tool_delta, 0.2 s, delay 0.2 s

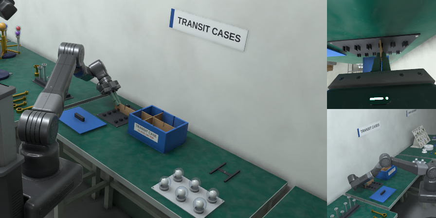R -145 883 1820, 58 64 -51, 66 0 75, 2. Base. Camera 1729, 5 44 90, 99 -11 0

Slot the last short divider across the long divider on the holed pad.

R490500492500510500498
